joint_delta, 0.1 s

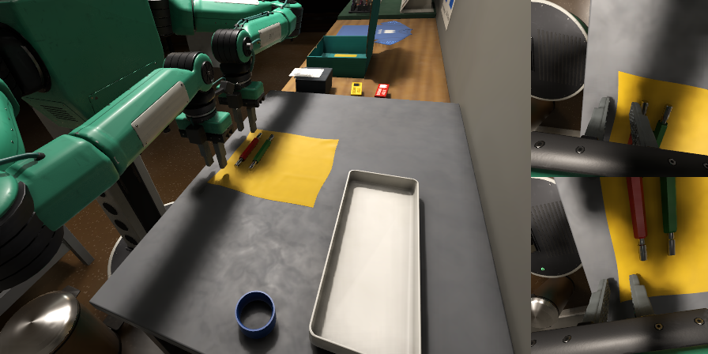R joints 80 32 -86 126 -100 94 3, 419 -76 33, 3 0 -100, 100 0 3, 27. L joints 78 34 -85 127 80 -95 3, 421 88 31, 2 1 -100, 100 1 2, 28. Torso joints 571. Camera 767 -495 417, -36 67 -65, 92 39 -10

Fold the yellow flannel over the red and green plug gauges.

R484501485499471490499500 L484499485499469510500500
